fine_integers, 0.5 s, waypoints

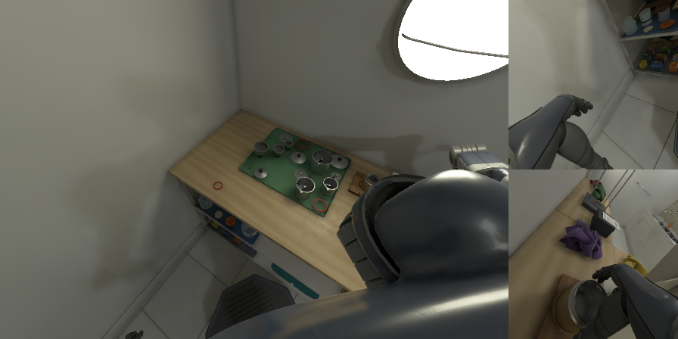R 57 -791 886, 0 0 -100, -96 -29 0, 96, tips 15 -10 123, 23 104 125, 6 104 125, -10 41 66, -21 39 59. L 139 362 634, 0 0 -100, -100 -10 0, 96, tips 15 12 123, 21 -106 124, 4 -106 125, -13 -107 122, -28 -104 102. Base. Camera 98 -33 1492, 55 -25 -80, -41 -91 0
5692,-79066,88623,25238,-18693,-27,9600,1512,-1039,12336,2343,10358,12468,630,10383,12532,-968,4060,6575,-2142,3889,5937,13935,36230,63365,23277,-21097,61,9600,1502,1199,12308,2111,-10566,12423,400,-10620,12530,-1256,-10690,12154,-2816,-10436,10223,0,0,0

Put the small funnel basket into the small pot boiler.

5700,-79014,90865,25237,-18711,-28,9600,1517,-1051,12332,2338,10379,12462,624,10404,12529,-974,4022,6532,-2134,3894,5954,13929,36247,63354,23266,-21084,72,9600,1501,1197,12309,2112,-10565,12424,400,-10619,12530,-1257,-10691,12154,-2816,-10436,10223,-1,30,1
